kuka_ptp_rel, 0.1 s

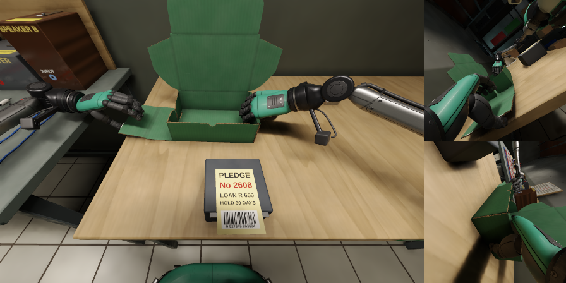R joints 88 63 -69 110 99 -44 -65, 591 -129 27, 54 12 -83, -6 99 11, 6, tips 15 40 124, 21 62 124, 4 60 124, -13 61 121, -27 63 109. L joints 79 61 -60 71 155 -84 -92, 563 251 40, 0 -66 -75, 1 75 -66, 68, tips 15 -3 124, 21 -86 125, 4 -86 125, -12 -86 122, -28 -88 109. Torso joints 97. Base. Head 0 30. Camera 232 1 335, 65 0 -76, 0 -100 0

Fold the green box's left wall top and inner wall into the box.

R: PTP_REL {A1 -0.08, A2 -0.09, A3 -0.01, A4 -0.25, A5 0.16, A6 0.00, A7 -0.25}
R: GRIP(0.0)
L: PTP_REL {A1 0.04, A2 -1.93, A3 1.76, A4 0.63, A5 -4.33, A6 1.31, A7 2.73}
L: GRIP(57.3)
SET_base({forward 0.0, left 0.3, turn_left 0.08})
